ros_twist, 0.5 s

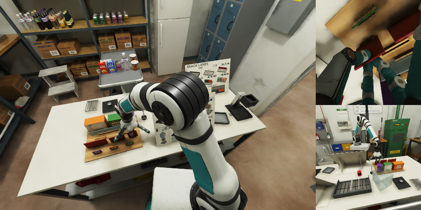R 395 389 75, 0 0 -100, 94 34 0, 1, tips 0 -7 146, 105 -34 136, 6 7 147, -6 7 148, -105 -34 136. Base. Camera 19 194 793, 65 4 -76, 7 -100 0

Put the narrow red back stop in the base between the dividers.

twist: {linear: {x: 0.000, y: 0.000, z: 0.019}, angular: {x: 0.00, y: 0.00, z: 0.00}}
gripper: {position: 0.004}
thumb: {thumb_x: 0.000, thumb_y: 0.000, thumb_z: 0.000}
index: {index_x: -0.010, index_y: 0.003, index_z: 0.007}
middle: {middle_x: -0.001, middle_y: -0.002, middle_z: -0.002}
ring: {ring_x: 0.000, ring_y: 0.002, ring_z: 0.002}
little: {little_x: 0.012, little_y: 0.003, little_z: 0.007}
cmd_vel: {linear: {x: 0.000, y: 0.000}, angular: {z: 0.000}}
